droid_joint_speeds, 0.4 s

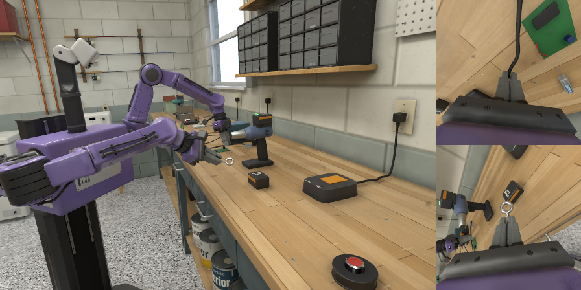R joints 100 22 94 97 66 52 64, 547 130 120, 44 70 -57, 29 -71 -64, 6. L joints 167 9 -48 106 36 -60 -49, 396 540 64, 24 -2 -97, 10 99 0, 6. Torso joints 629. Camera 937 -610 383, -44 86 -25, 89 44 -6

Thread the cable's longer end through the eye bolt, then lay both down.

[-0.41, 0.21, 0.33, -0.13, 0.68, -0.26, -0.61, 1.00, 0.01, -0.42, -0.02, 0.36, 0.52, -0.33, -1.09, 1.00, -0.001]
